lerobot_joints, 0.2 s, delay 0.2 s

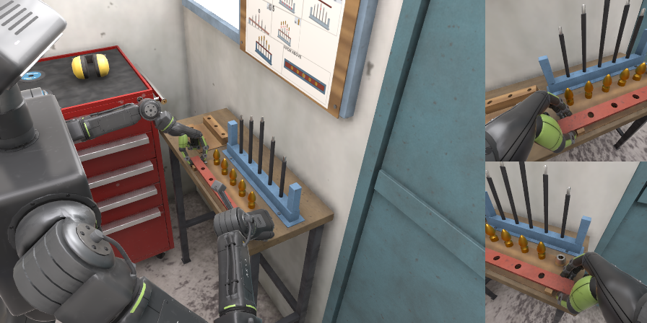R joints 36 29 -63 109 18 -62 79, 458 6 26, 0 46 -89, 100 0 0, 25, tips 15 27 124, 24 67 125, 6 66 125, -10 40 63, -21 39 57. L joints 0 48 2 96 72 -57 6, 460 355 27, 0 -45 -89, -100 1 -1, 25, tips 15 -26 124, 23 -66 125, 6 -65 125, -10 -40 64, -21 -39 58. Torso joints 429. Base. Camera 78 -614 818, 39 69 -61, 87 -49 1
{"right_j1.pos": 36.0, "right_j2.pos": 28.7, "right_j3.pos": -63.1, "right_j4.pos": 109.2, "right_j5.pos": 18.4, "right_j6.pos": -62.2, "right_j7.pos": 79.3, "right_grip.pos": 26, "right_thumb_x.pos": 15.4, "right_thumb_y.pos": 27.0, "right_thumb_z.pos": 123.9, "right_index_x.pos": 24.0, "right_index_y.pos": 66.8, "right_index_z.pos": 125.3, "right_middle_x.pos": 5.7, "right_middle_y.pos": 66.3, "right_middle_z.pos": 124.9, "right_ring_x.pos": -9.7, "right_ring_y.pos": 40.0, "right_ring_z.pos": 63.1, "right_little_x.pos": -20.8, "right_little_y.pos": 39.2, "right_little_z.pos": 56.9, "left_j1.pos": 0.3, "left_j2.pos": 48.2, "left_j3.pos": 2.2, "left_j4.pos": 96.2, "left_j5.pos": 71.5, "left_j6.pos": -56.9, "left_j7.pos": 5.9, "left_grip.pos": 26, "left_thumb_x.pos": 15.3, "left_thumb_y.pos": -25.5, "left_thumb_z.pos": 124.2, "left_index_x.pos": 23.5, "left_index_y.pos": -65.9, "left_index_z.pos": 125.3, "left_middle_x.pos": 6.4, "left_middle_y.pos": -65.3, "left_middle_z.pos": 125.4, "left_ring_x.pos": -10.0, "left_ring_y.pos": -40.4, "left_ring_z.pos": 63.8, "left_little_x.pos": -21.1, "left_little_y.pos": -39.0, "left_little_z.pos": 57.7, "t1.pos": 429.5, "forward.pos": 0.0, "left.pos": 0.0, "turn_left.pos": 0.0}

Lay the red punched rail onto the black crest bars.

{"right_j1.pos": 40.4, "right_j2.pos": 29.3, "right_j3.pos": -61.8, "right_j4.pos": 114.1, "right_j5.pos": 22.9, "right_j6.pos": -68.7, "right_j7.pos": 79.8, "right_grip.pos": 10, "right_thumb_x.pos": 17.1, "right_thumb_y.pos": 44.2, "right_thumb_z.pos": 119.2, "right_index_x.pos": 22.4, "right_index_y.pos": 56.0, "right_index_z.pos": 122.4, "right_middle_x.pos": 6.0, "right_middle_y.pos": 57.5, "right_middle_z.pos": 121.9, "right_ring_x.pos": -9.6, "right_ring_y.pos": 39.9, "right_ring_z.pos": 58.2, "right_little_x.pos": -20.6, "right_little_y.pos": 39.2, "right_little_z.pos": 53.4, "left_j1.pos": 1.7, "left_j2.pos": 51.7, "left_j3.pos": 4.2, "left_j4.pos": 100.7, "left_j5.pos": 72.6, "left_j6.pos": -61.0, "left_j7.pos": 11.2, "left_grip.pos": 10, "left_thumb_x.pos": 16.3, "left_thumb_y.pos": -44.7, "left_thumb_z.pos": 118.3, "left_index_x.pos": 22.6, "left_index_y.pos": -55.6, "left_index_z.pos": 122.0, "left_middle_x.pos": 5.5, "left_middle_y.pos": -54.3, "left_middle_z.pos": 121.4, "left_ring_x.pos": -9.9, "left_ring_y.pos": -40.4, "left_ring_z.pos": 59.1, "left_little_x.pos": -20.6, "left_little_y.pos": -39.7, "left_little_z.pos": 54.9, "t1.pos": 429.0, "forward.pos": 0.0, "left.pos": 0.1, "turn_left.pos": 0.0}
